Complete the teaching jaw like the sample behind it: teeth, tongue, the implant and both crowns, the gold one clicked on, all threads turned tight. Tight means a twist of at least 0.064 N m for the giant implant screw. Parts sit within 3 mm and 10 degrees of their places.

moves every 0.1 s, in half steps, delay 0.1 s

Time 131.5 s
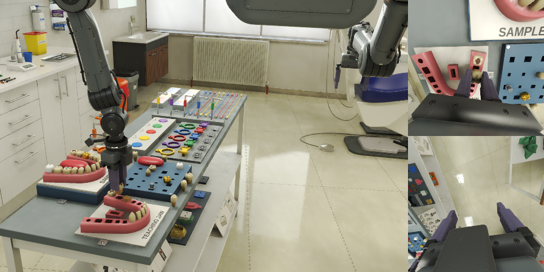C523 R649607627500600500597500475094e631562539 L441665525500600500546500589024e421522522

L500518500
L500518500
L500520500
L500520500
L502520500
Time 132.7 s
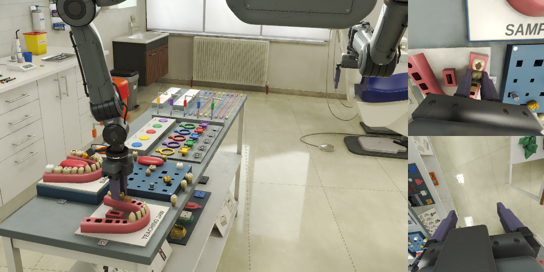C523 R648607627500600500597500475094e631562539 L441672525499600500546500589024e424529518

hold
L500500500
hold
hold
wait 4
L501480504500502500500
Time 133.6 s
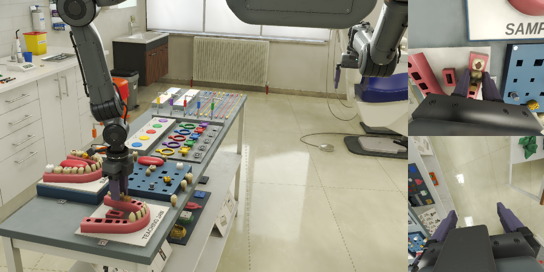C523 R649607627500600500597500475094e631562539 L442672525499600500546500589030e424529518

L502464510500508500500
L509468533500528500500
L523480554500548500500
L530488571500560500500
L531494575500566500500
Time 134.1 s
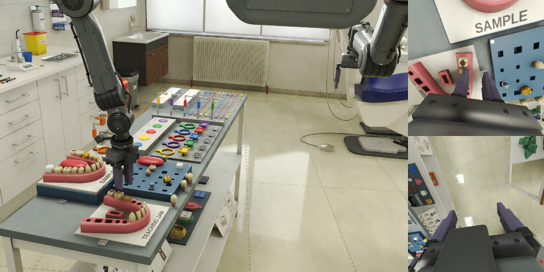C523 R649607627500600500597500475094e631562539 L446665535499600500572500570030e422523526

L532496579500568500500
L534496578500570500500
L532496579500570498500
L532496577498568500500
L529496573500564500500
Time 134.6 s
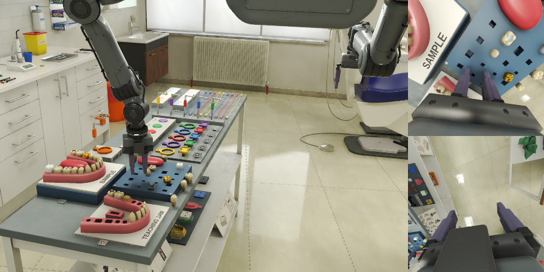C523 R648607627500600500597500475094e631562539 L455664557500600500599500511030e425528533

L527498566500558500500
L519498547500542500500
L513498530500526500500
L505500513500512500500
hold
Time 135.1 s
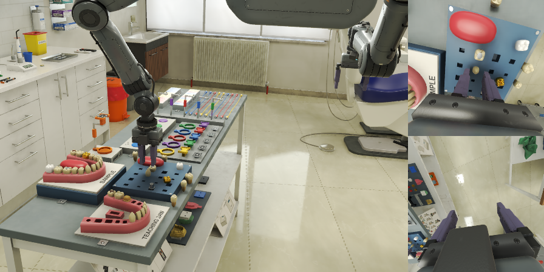C523 R649607627500600500597500475094e631562539 L459664568500600501597500476030e428532537

hold
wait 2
L500514498500502500500
L500528498500504500500
L502536498500506500500
L500536500
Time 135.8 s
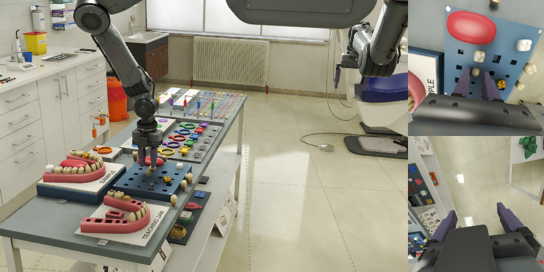C523 R649607627500600500597500475094e631562539 L459668568500600500597500475030e430536536

L500532500500502500500
L500524498
L500514500
hold
hold
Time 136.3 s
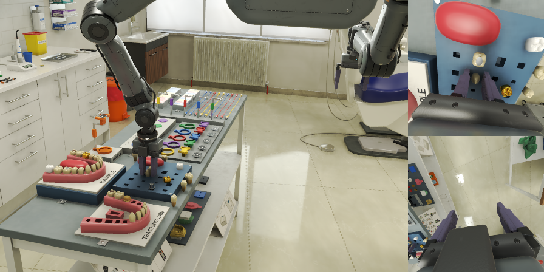C523 R649607627500600500597500475094e631562539 L459674568500600500596500473030e433541536

L500498500500500500496
hold
L500500500
L500500500500500500496
L500500500500500500496
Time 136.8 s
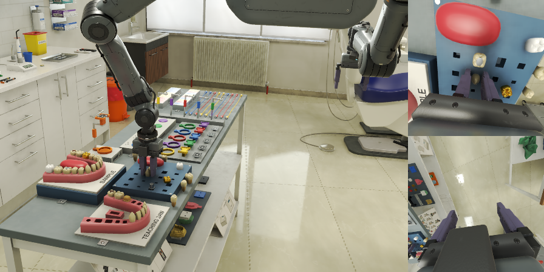C523 R649607627500600500597500475094e631562539 L459674568500600500596500473024e432541536

L500500500500500500496
L500500500500500500496
L500500500500500500496
L500500500500500500496
hold
L500500500500500500496
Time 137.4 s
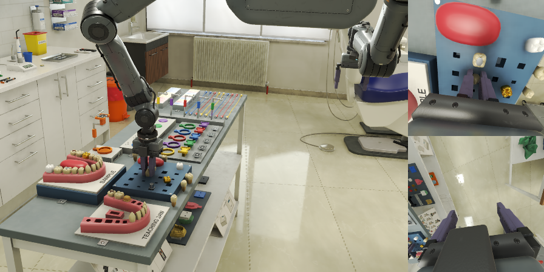C523 R649607627500600500597500475094e631562539 L459674568500600500596500473017e432541536

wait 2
L500484500
L502468498
L500456490500496500500
L501456475500490500500
L502466452500480500500
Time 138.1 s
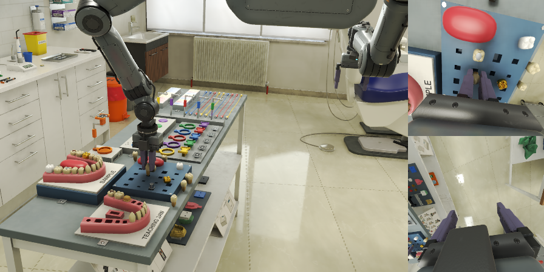C523 R649607627500600500597500475094e631562539 L459667566500600501597500475017e429535536

L503480432500468498500
L504492411500460498500
L503498403500458500500
L504502399500456500500
L504502399500456500500
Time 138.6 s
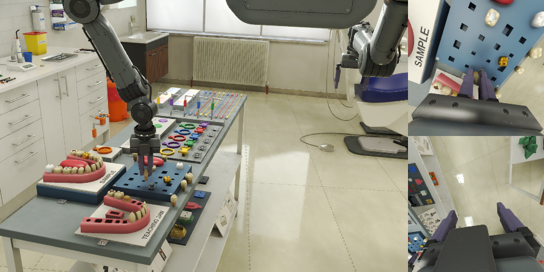C523 R649607627500600500597500475094e631562539 L460663542500600500599500513017e424526530

L504500401500456500500
L505500403500456500500
L505500413500462500500
L504502427500470500500
L501502451500478500500
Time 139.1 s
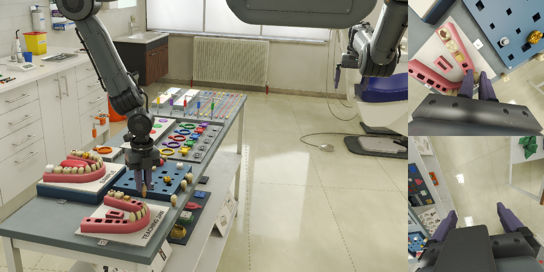C523 R649607627500600500597500475094e631562539 L461663517500600500588500548017e423526521

L499500469500486500500
L501500485500494500500
L501500496500498500500
hold
hold
hold
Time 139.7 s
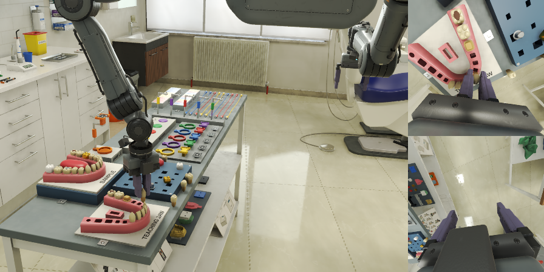C523 R648607627500600500597500475094e631562539 L461663513500600500584500554017e423526519

L500508500
L500518500498500498500
L500520500
L498518502
L500518502
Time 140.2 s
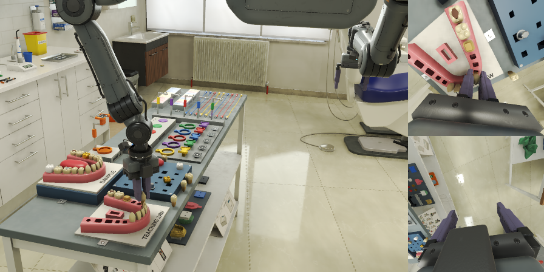C523 R649607627500600500597500475094e631562539 L461667513501600499584500554017e424528518

L500520500
L500520500
L500520500
L500512500
hold
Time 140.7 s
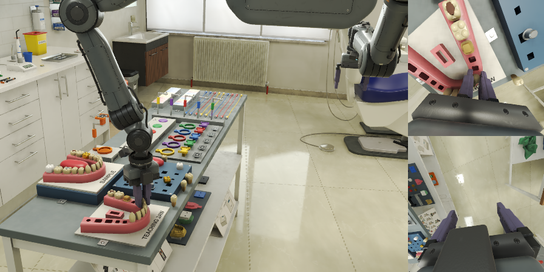C523 R649607627500600500597500475094e631562539 L461672513501600499584500554017e426533516

hold
L500500500500500500510
L500500500500500500507
hold
hold
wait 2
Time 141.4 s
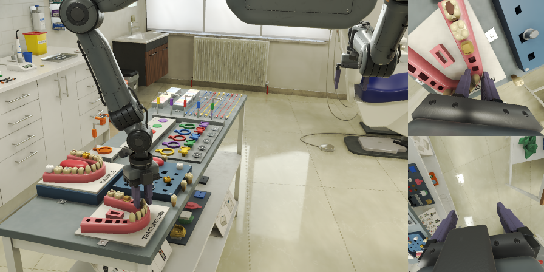C523 R649607627500600500597500475094e631562539 L461672513501600499584500554024e426533516

hold
hold
L500484500
L502468502500498500500
L508458506500492500500
L517456513500484500508
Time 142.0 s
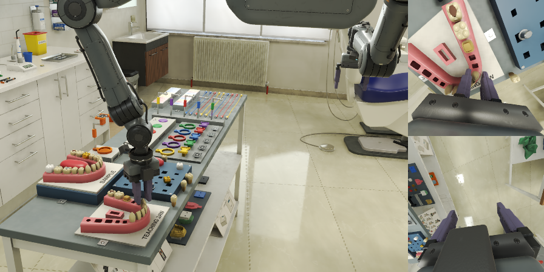C523 R648607627500600500597500475094e631562539 L462666514501600499583500556024e424529518

L536472523500468502500e497492497
L554492531500454502500
L567506534500444500500
L565510541500442500500
L559510536500448500500
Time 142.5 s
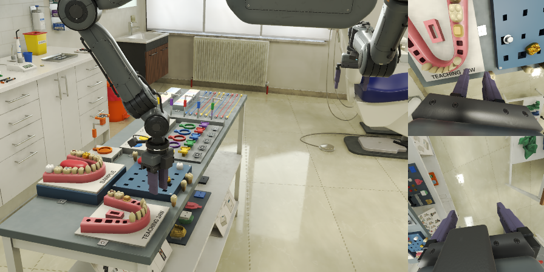C523 R649607627500600500597500475094e631562539 L474663521500600500556500583032e425531516

L552510529500456500500
L537508520500468500500
L522504514502480500500
L510500506500490500500
L502500502
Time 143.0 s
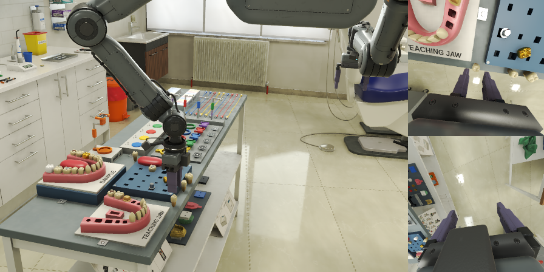C523 R649607627500600500597500475094e631562539 L485665527500600500527500596032e430540511

hold
hold
hold
L500512500500506500500
L500526500500510500500
L500536500502512500500
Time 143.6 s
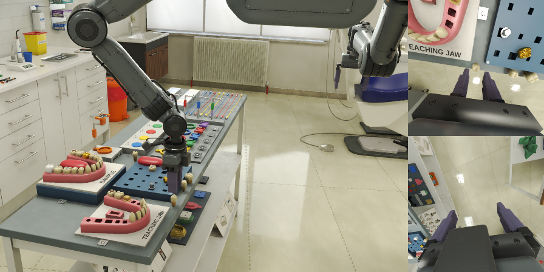C523 R648607627500600500597500475094e631562539 L485667527500600500529500596032e432542511

L500538498502510500500
L500532498500506500500
L500524500
L500514502
hold
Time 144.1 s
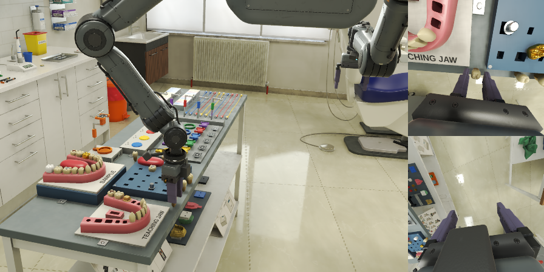C523 R649607627500600500597500475094e631562539 L485675527500600500535500594032e435547510

L500500500
L500500500500500500496
hold
hold
hold
L500500500500500500496
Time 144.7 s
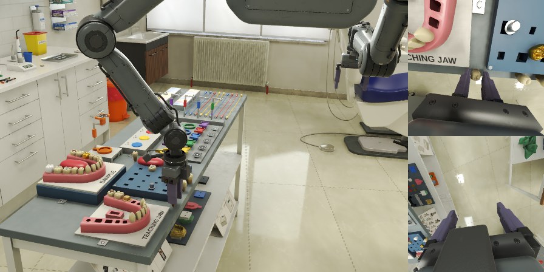C523 R649607627500600500597500475094e631562539 L485676527500600500535500594028e436547510

hold
L500500500500500500496
hold
L500500500500500500496
hold
L500500500500500500496
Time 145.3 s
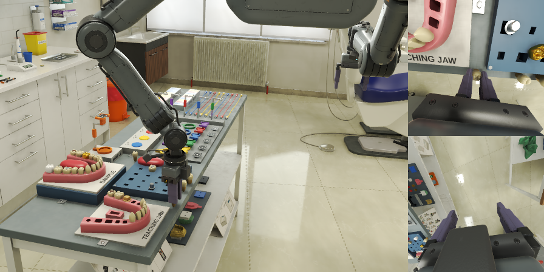C523 R649607627500600500597500475094e631562539 L485676527500600500535500594020e436547510

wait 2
L498484498
L491468498
L469462491500504500500
L445466484500506500500
L421472477500508500500
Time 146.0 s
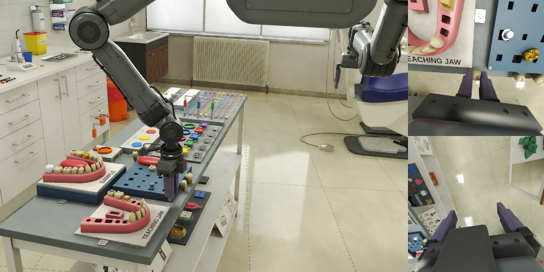C523 R649607627500600500597500475094e631562539 L478668525500600500537500593020e429538512

L408478474500510500500
L412482473500510500500
L420484475500508500500
L442488480500506502500
L463494490500504502500
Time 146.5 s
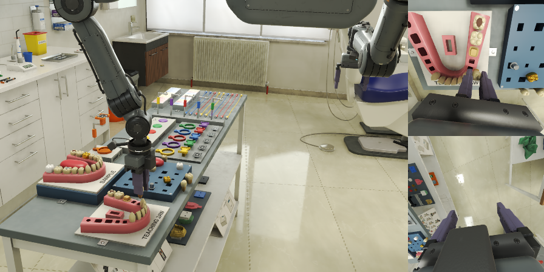C523 R648607627500600500597500475094e631562539 L457663518500600500545500590020e423525518

L485498495
hold
hold
L500500500
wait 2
L500510500502500502500
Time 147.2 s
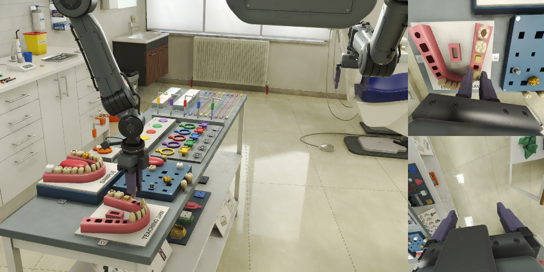C523 R649607627500600500597500475094e631562539 L455663518499600500545500589020e422524518

L500518500506500501500
L502520500504500501500
L500518502
L500520502
L500520500
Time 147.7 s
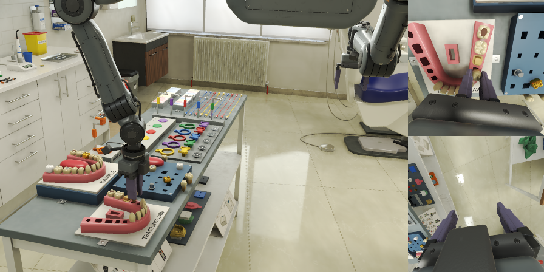C523 R649607627500600500597500475094e631562539 L455668518499600503545498589020e424528515

L500520498
L500520502
L500514500
hold
hold
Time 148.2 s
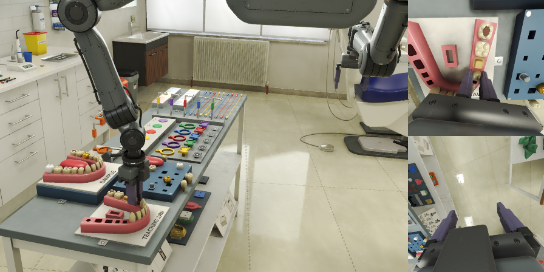C523 R648607627500600500597500475094e631562539 L455672518499600503545498589020e426532513

L502500502500500500510
L502500502500500500506
hold
hold
hold
L498500498
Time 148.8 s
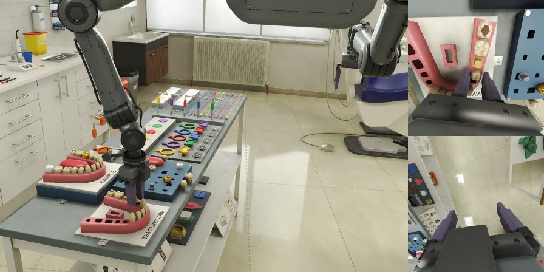C523 R649607627500600500597500475094e631562539 L455672518499600503545498589026e426532513

hold
hold
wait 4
L502484502
L505470505500500502506
L521470520503498505500
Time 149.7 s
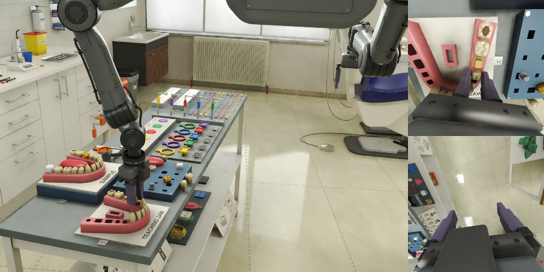C523 R649607627500600500597500475094e631562539 L455671518499600503545498589026e425531514

L541478538504494509500
L559486554505492513500
L568494565504492518500
L574498565504492520500
L574498565506492519500
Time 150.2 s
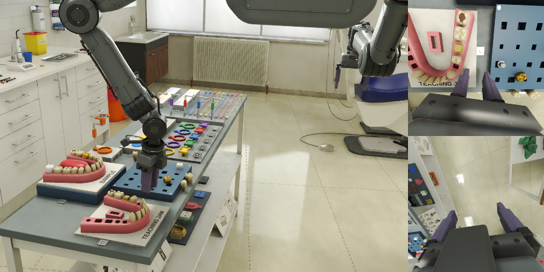C523 R648607627500600500597500475094e631562539 L467665529488599506541500591032e427534514

L572496566506492519500
L572496564506492519500
L567496559506492517500
L557496551505494515500
L539498536505496511500
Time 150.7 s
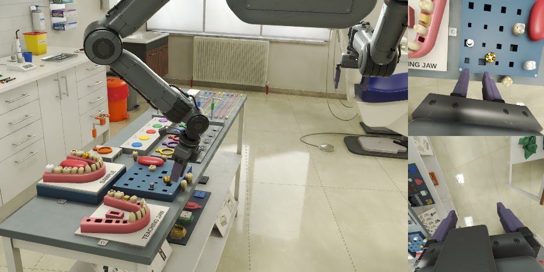C523 R649607627500600500597500475094e631562539 L488664548469594510533501594032e443555516

L524498523504496507500
L510500510
L503500503
hold
hold
